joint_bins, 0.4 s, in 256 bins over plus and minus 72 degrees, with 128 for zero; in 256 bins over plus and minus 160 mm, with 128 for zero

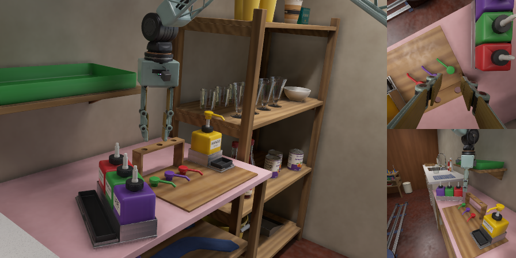R joints 3 54 73 0 54 32, 981 -39 197, -1 1 -100, 57 82 0, 50. Torso joints 206. Base. Camera 158 827 580, 58 -76 -29, -78 -62 7

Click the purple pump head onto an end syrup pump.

133 131 129 127 124 67 72 128 128 128 128
